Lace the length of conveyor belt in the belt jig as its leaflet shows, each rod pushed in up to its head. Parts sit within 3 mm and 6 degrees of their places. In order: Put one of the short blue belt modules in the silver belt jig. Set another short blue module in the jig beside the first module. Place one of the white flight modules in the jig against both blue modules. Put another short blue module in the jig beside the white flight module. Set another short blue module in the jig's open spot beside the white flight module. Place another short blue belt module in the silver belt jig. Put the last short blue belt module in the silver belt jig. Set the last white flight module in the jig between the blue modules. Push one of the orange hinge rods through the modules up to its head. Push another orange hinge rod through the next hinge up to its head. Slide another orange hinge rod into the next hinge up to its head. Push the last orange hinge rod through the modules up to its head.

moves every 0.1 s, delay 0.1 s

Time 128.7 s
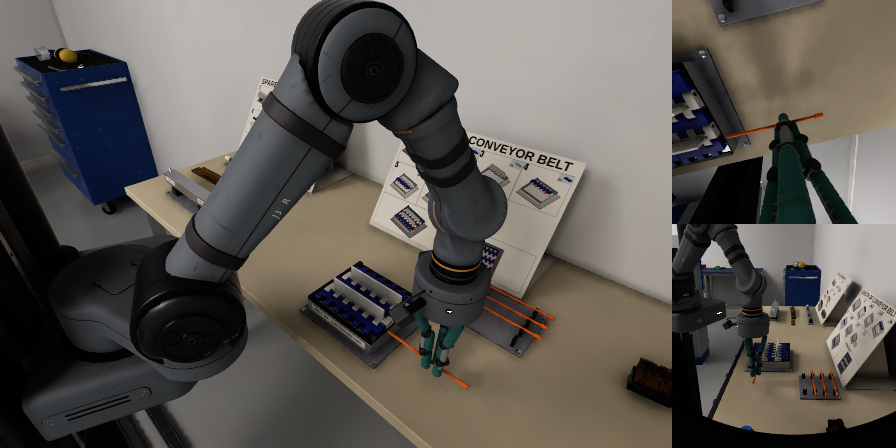C533 R540634352500600500597500474009e503514340

R490500509
R487500512
R485500514
R484500516
R483500515
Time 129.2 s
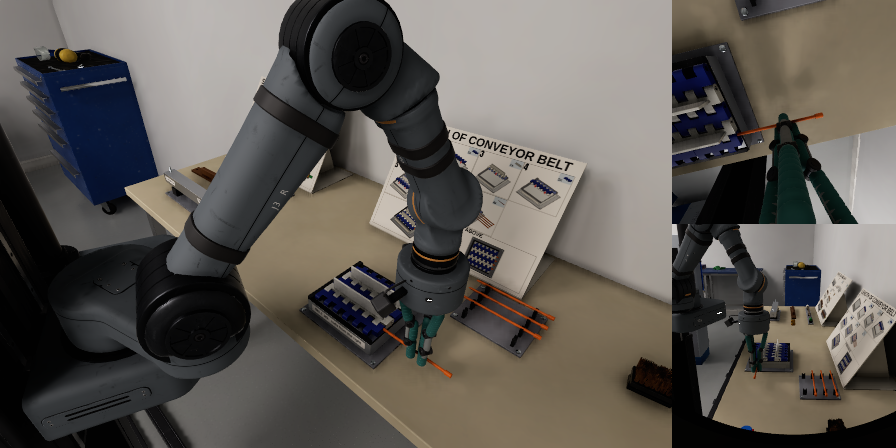C533 R535634357500600500597500474009e500512343

R487500512
R492500508
R496500504
R498500502
R499500501
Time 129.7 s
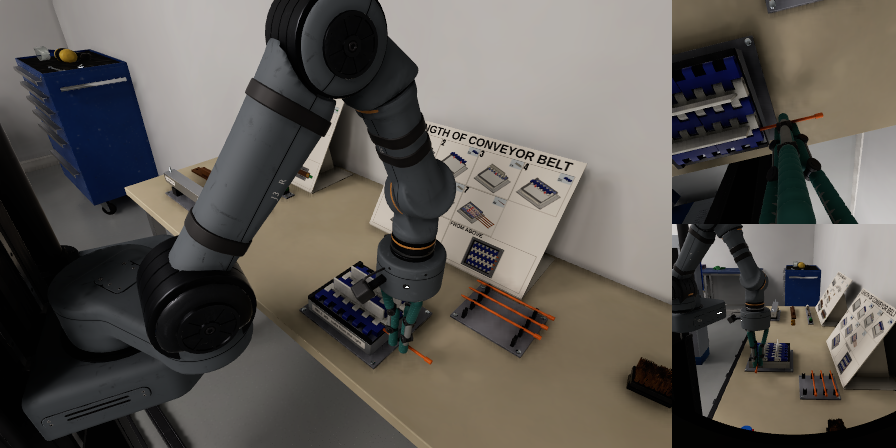C533 R528634364500600500597500474009e497511347

hold
hold
R500500500500500500514
hold
hold
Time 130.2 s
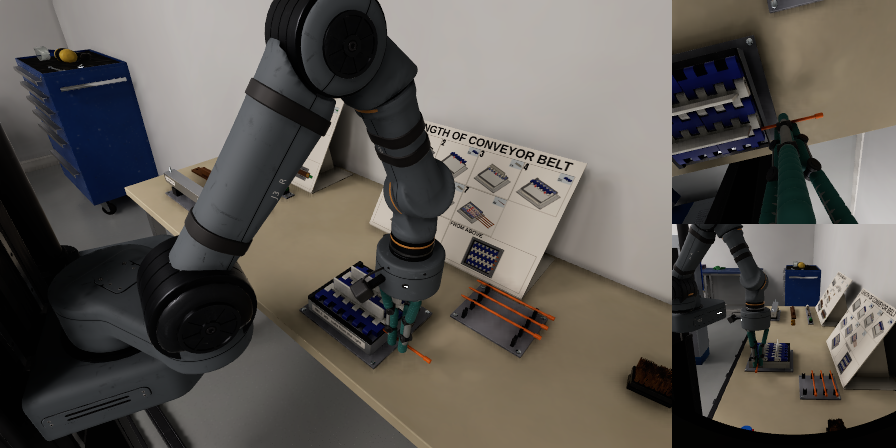C533 R528634364500600500597500474012e497511347

hold
hold
hold
R501500499
R504500494
R510500488
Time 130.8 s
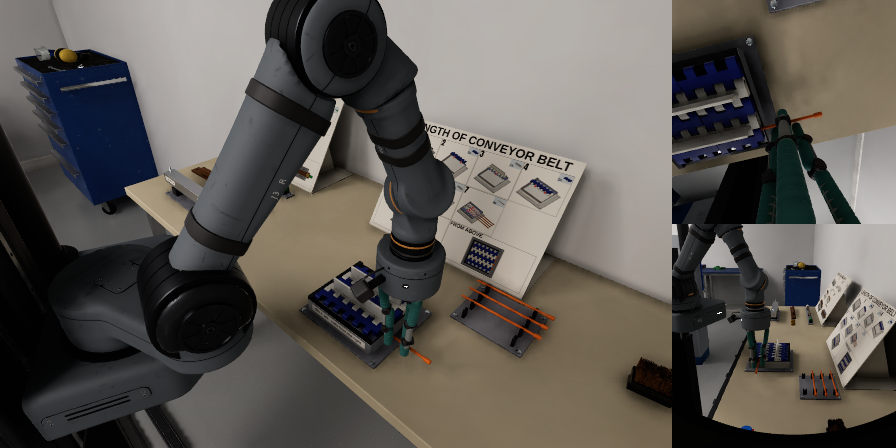C533 R528634364500600500597500474023e497511347

R519500481
R526500475
R528500474
R526500476
R522499483
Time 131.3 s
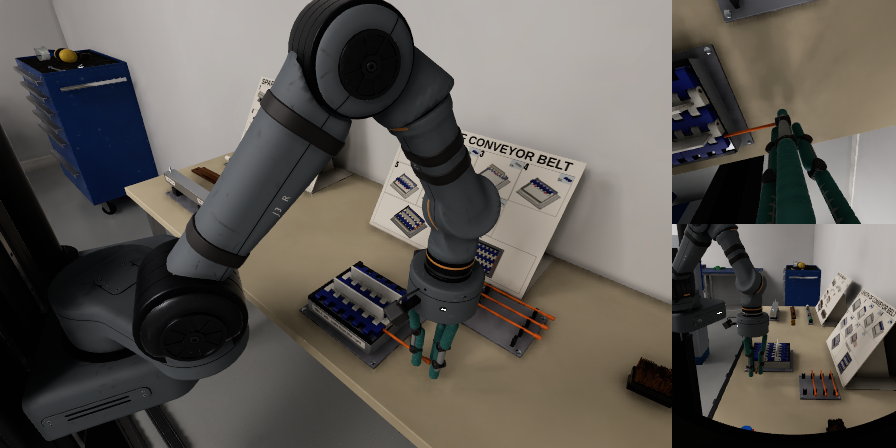C533 R540634351499600500597501474024e503514340

R517499491
R512500500
R507500506
R499500510
R491500512
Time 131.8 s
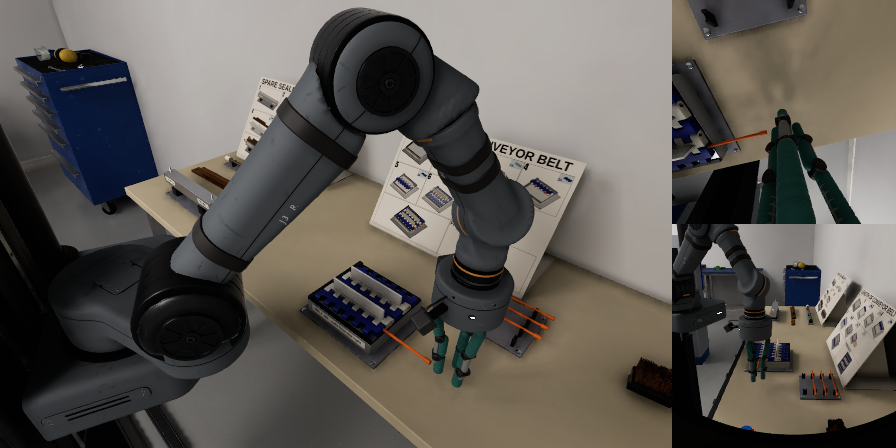C533 R547634349500600500597500474024e507516338

R484500515
R480500519
R478500521
R478500521
R480500519
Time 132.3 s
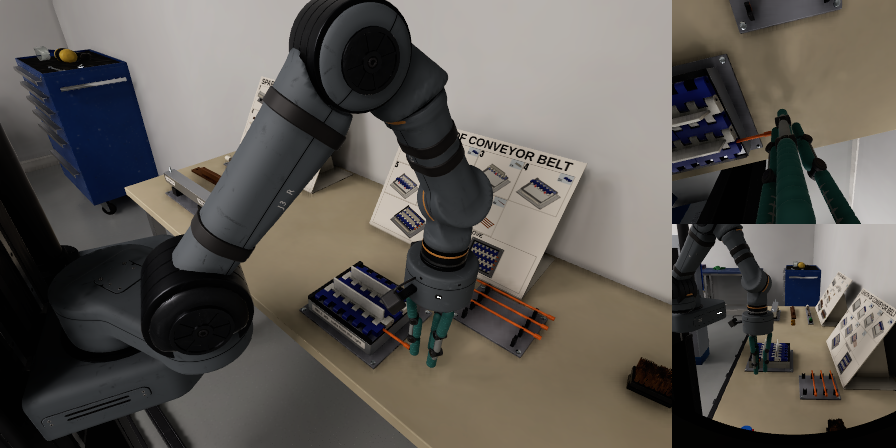C533 R537634359500600500597500474024e503514344

R483500516
R488500510
R493500507
R496500504
R497500502
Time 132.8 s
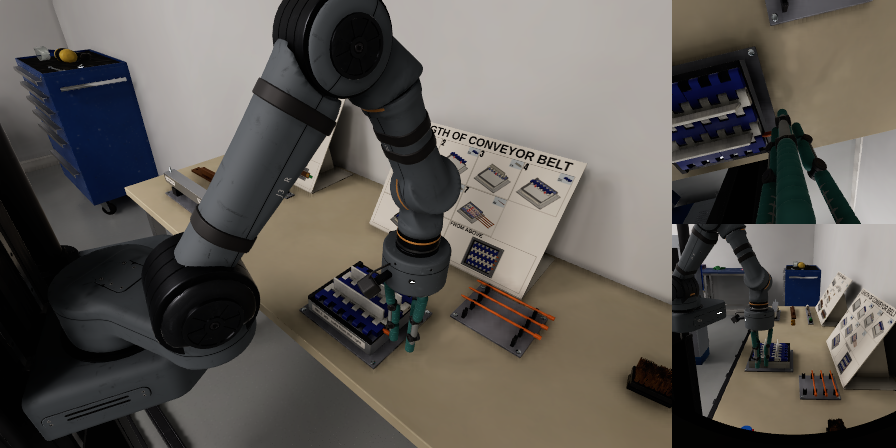C533 R530634366500600500597500474024e499512349

hold
hold
hold
hold
R502499498
R505498497
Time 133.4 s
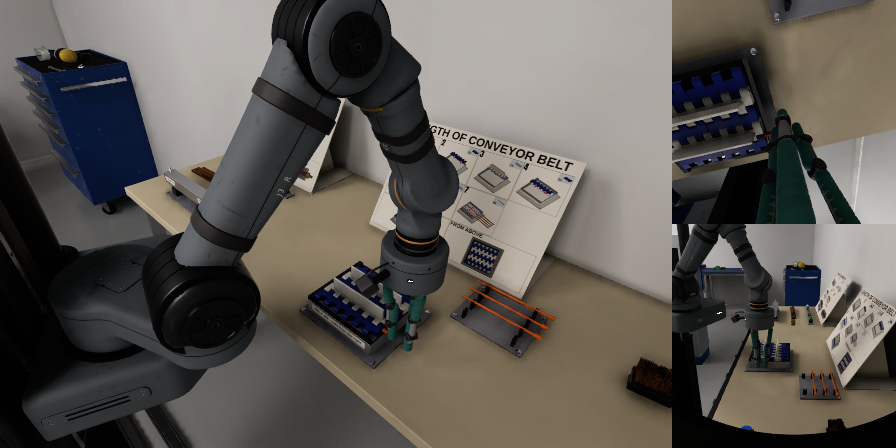C533 R530633366500600500597500474024e498512349

R510495499
R516493503
R527494508
R538496512
R545499514
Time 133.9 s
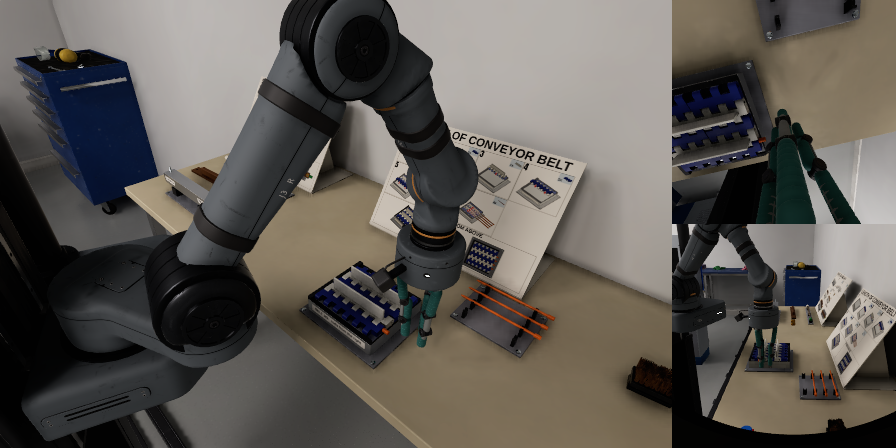C533 R538631367500600500597500474024e501513349

R547500514
R548501514
R548501515
R546501514
R544500513
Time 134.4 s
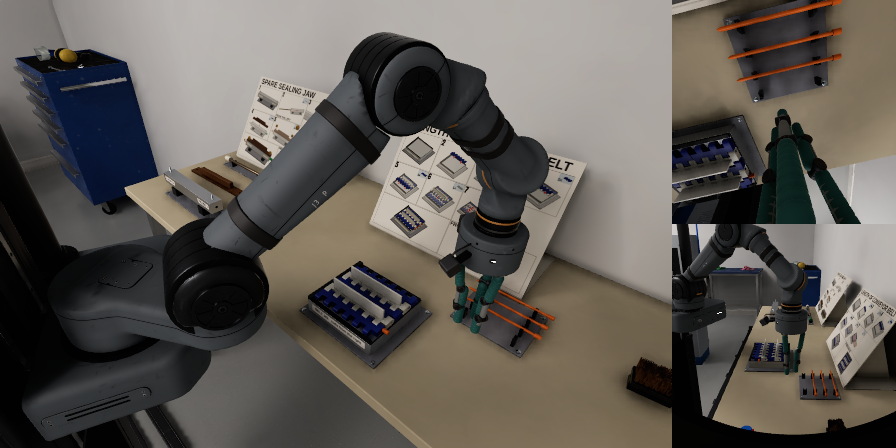C533 R563631374499600500597501474024e517525356

R536500510
R528500508
R518500505
R510500503
R504499501
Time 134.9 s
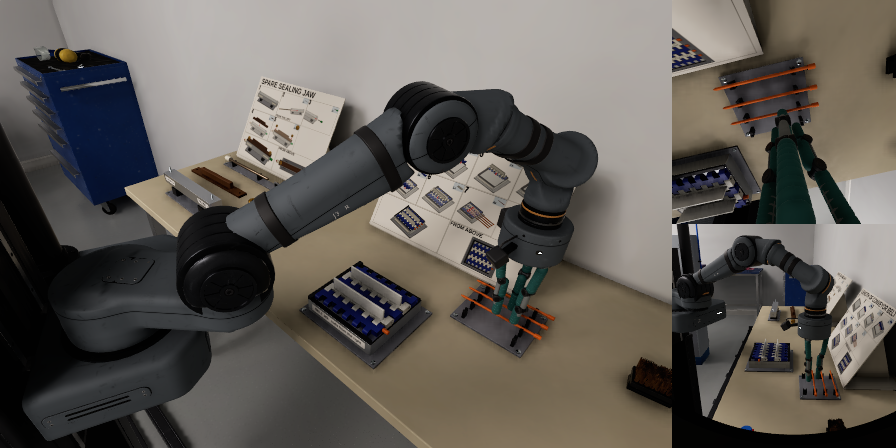C533 R580631379499600500597501474024e527538362

hold
R500500501
hold
hold
hold
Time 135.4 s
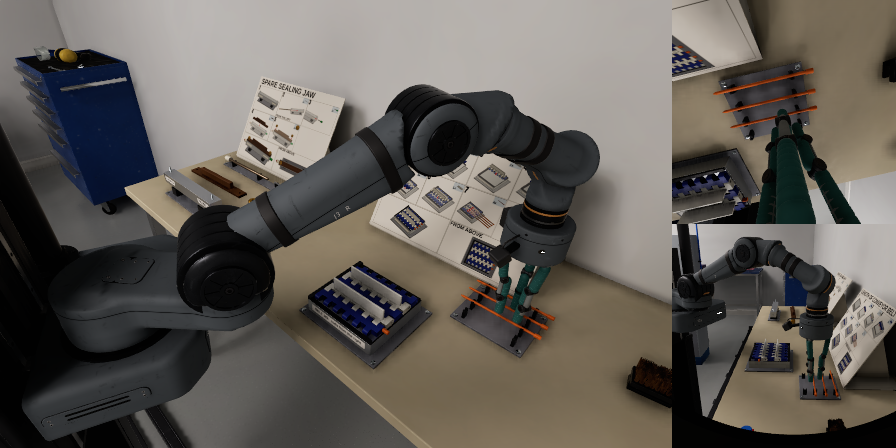C533 R581631379500600500597500474024e527538362

R500505500
R500510500
R500514500
R501514500
R501511500
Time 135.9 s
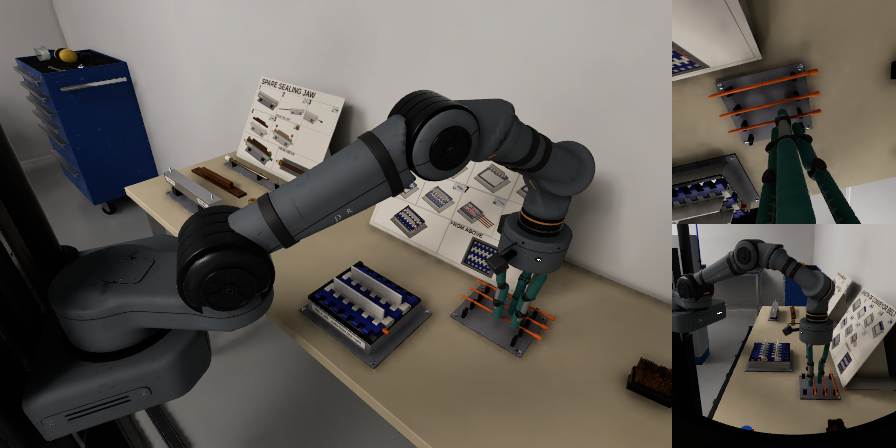C533 R581636379500600500597500474024e528540362

R500506500
R500502500
hold
R500500500500501500476
hold
hold
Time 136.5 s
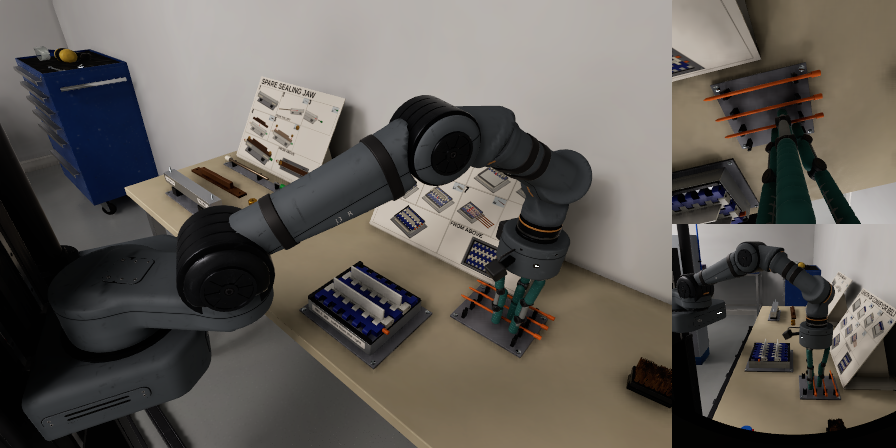C533 R581638379500600500596500474023e529542363

hold
hold
hold
hold
hold
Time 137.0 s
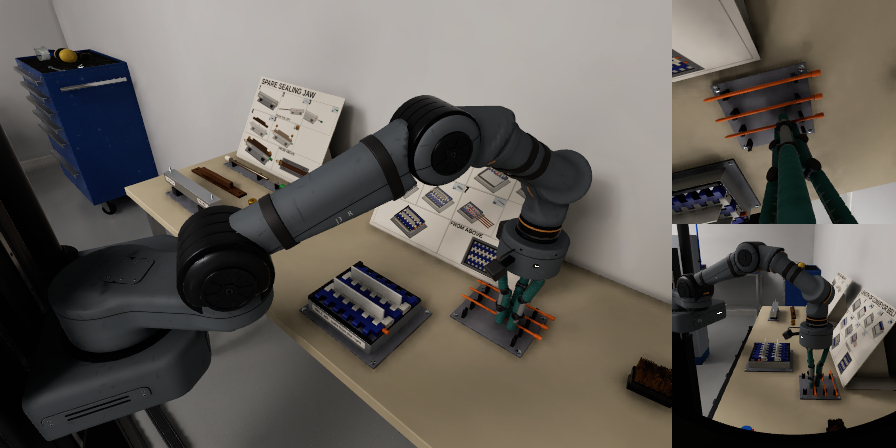C533 R581638379500600500596500473010e529542363

hold
hold
R500495500
R499490499
R493489495
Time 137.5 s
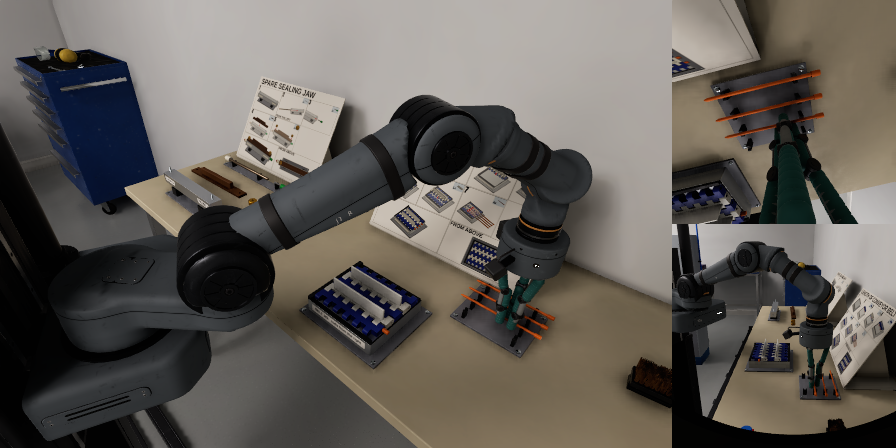C533 R581637379500600500596500473009e528541363

R485492490e489484488
R475494482
R465497475
R459499472
R458501472
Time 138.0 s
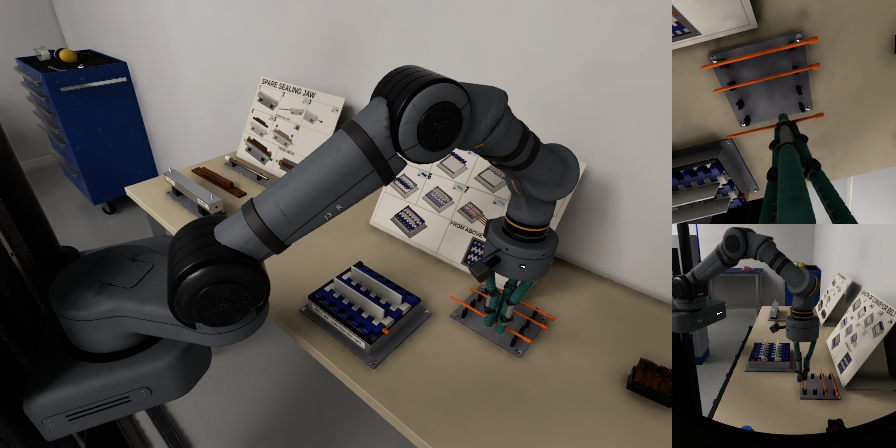C533 R571633372501600500596499473009e521530355

R459502472
R461502474
R468501478
R476501484
R485501490
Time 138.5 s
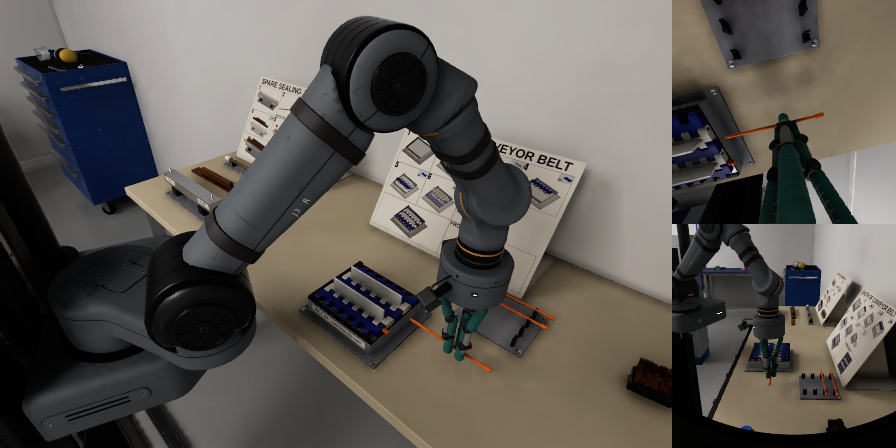C533 R550634358501600500596499473009e509518344

R492501495
R497500497
R499500499
hold
R500500500500499500500
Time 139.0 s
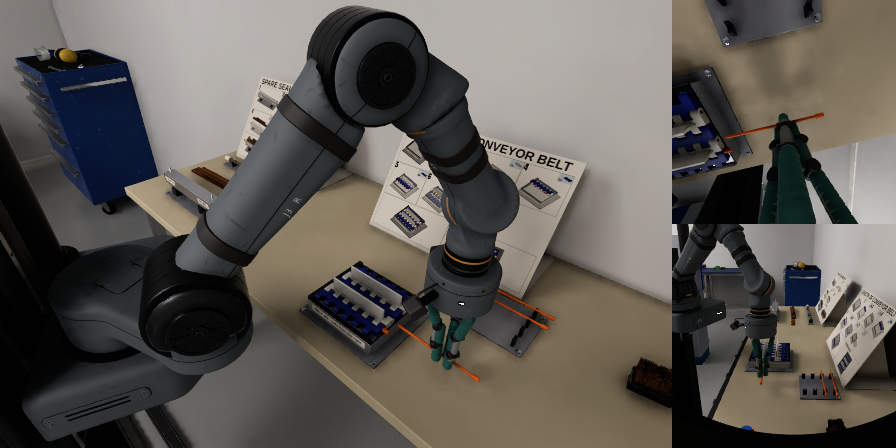C533 R545634355500600500596500473009e506516342

hold
R500500500
hold
hold
R498500502
R497499503
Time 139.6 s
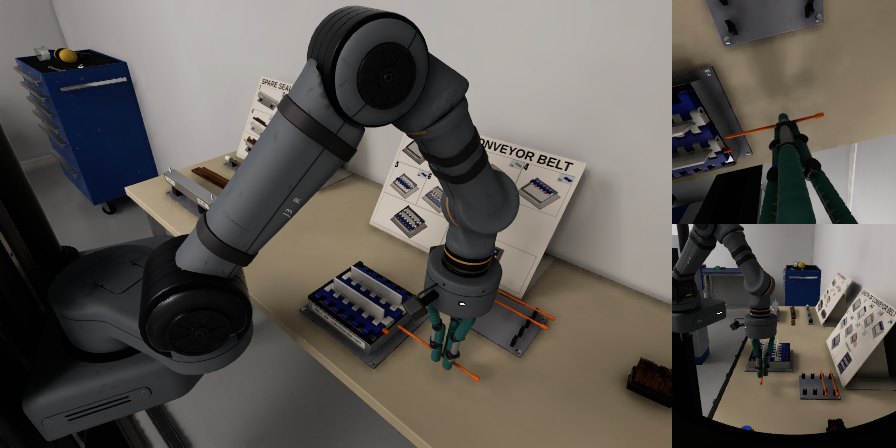C533 R545634355500600500597500474009e506516342

R495499504
R494500505
R493500507
R490500509
R487500512
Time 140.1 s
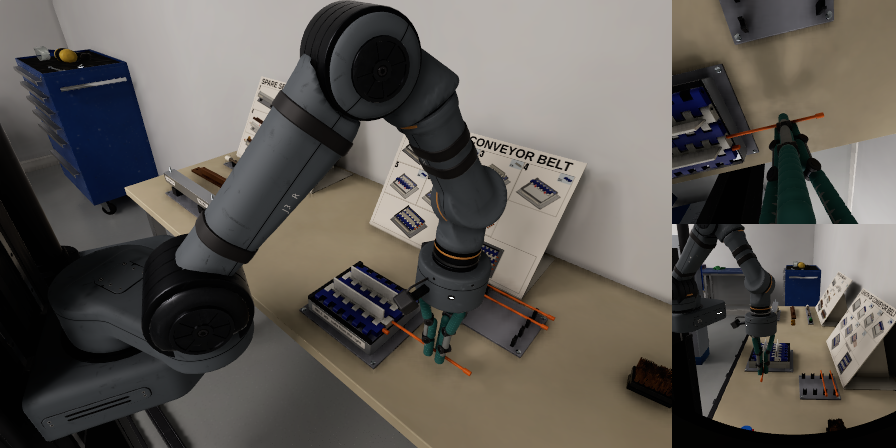C533 R542634358500600500597500474009e505515344

R485500514
R484500516
R484500515
R487500511
R492500507
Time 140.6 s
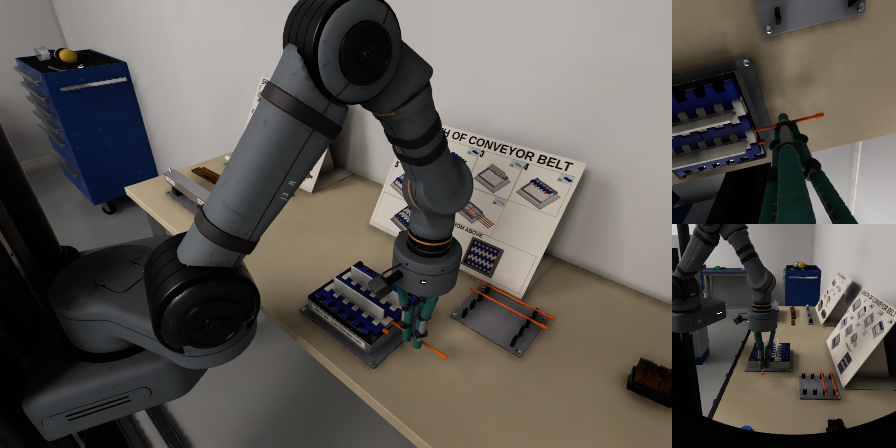C533 R534634366500600500597500474009e501513349

R495500504
R498500503
hold
R500500500
hold
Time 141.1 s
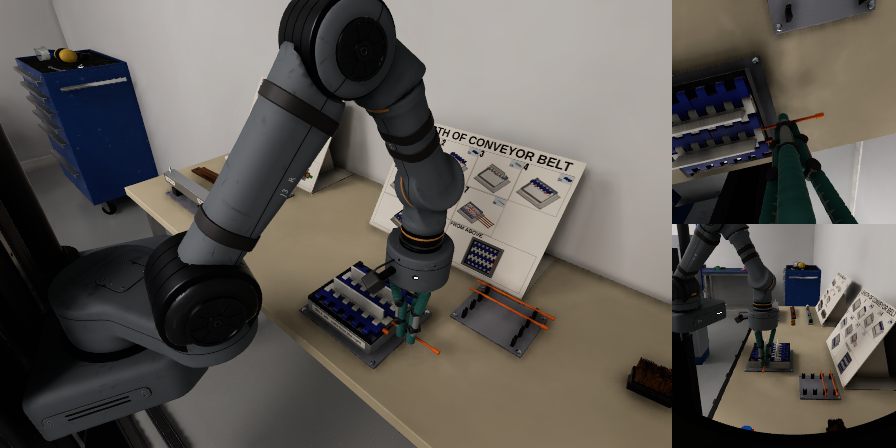C533 R532634368500600500597500474009e500513350

hold
R500500500500500500514
hold
hold
hold
R501500499
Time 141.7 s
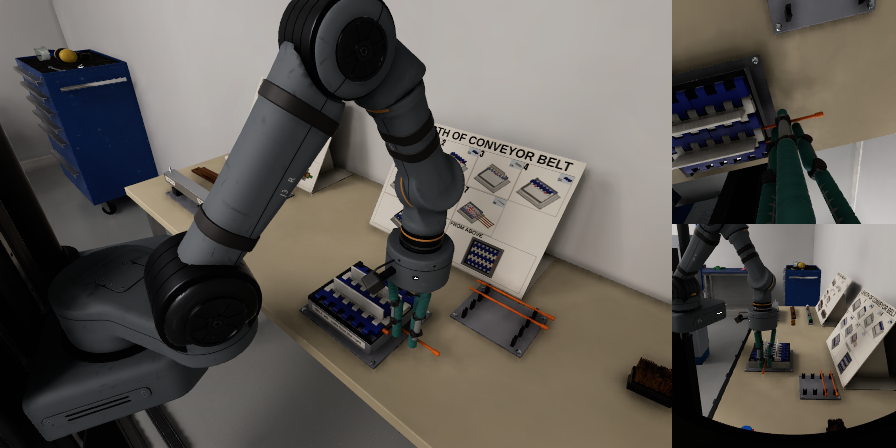C533 R532634368500600500597500474023e500513350

R504500495
R510500488
R519500480
R526500474
R528499473
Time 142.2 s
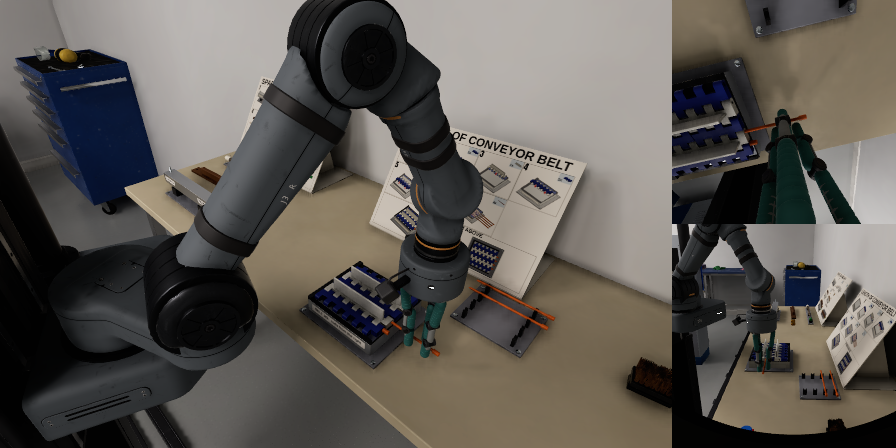C533 R538634361500600500597500474023e502514347

R527499476
R523499483
R518500491
R512500500
R506500506
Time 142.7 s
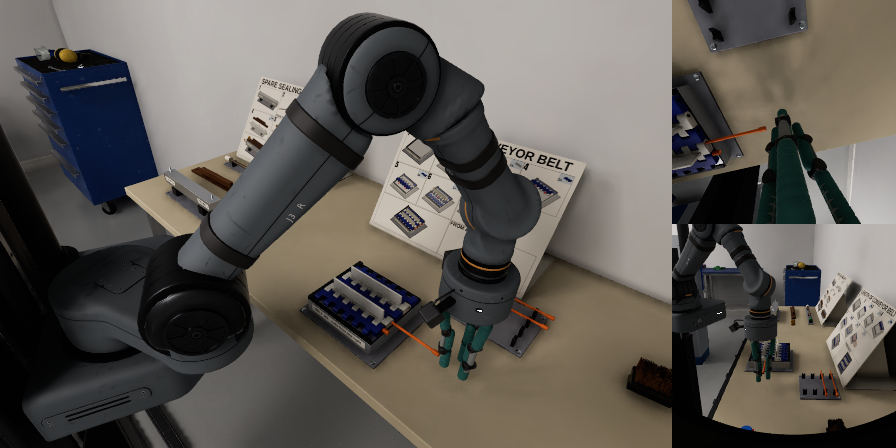C533 R550633352499600500597501474024e509517341

R499500510
R491500512
R484500516
R480500519
R477500521e487495510
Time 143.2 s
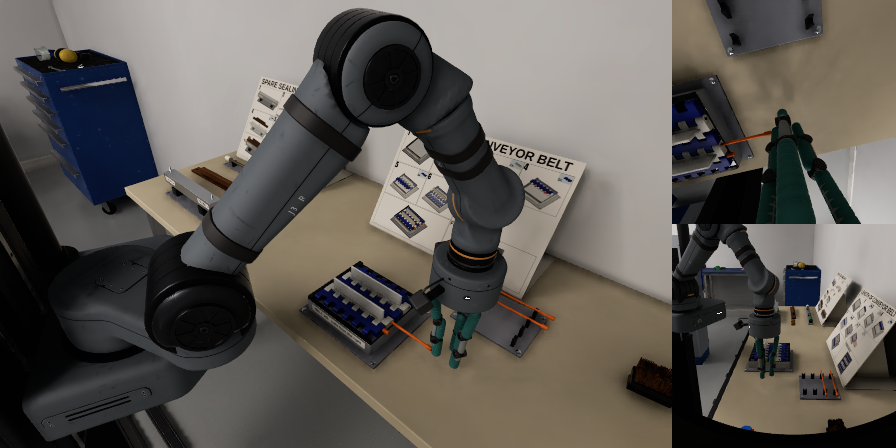C533 R546633359500600500597500474023e508517344

R477500521e487496509
R480500518
R483500516
R488500512
R492500507
